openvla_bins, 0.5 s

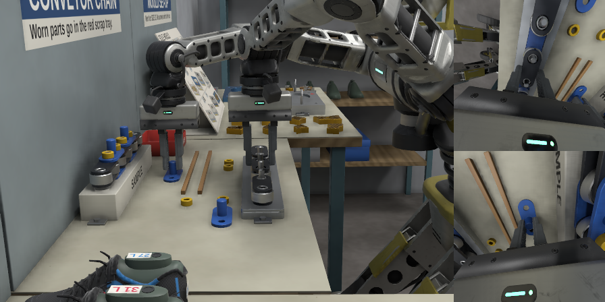R -108 24 1124, 3 97 25, -100 2 5, 15. L 61 13 1038, 3 97 24, -100 2 4, 31. Base. Camera 326, -3 -97 -25

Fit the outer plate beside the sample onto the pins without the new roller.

129 120 126 128 128 128 0 128 130 128 128 128 128 97 128 128 128
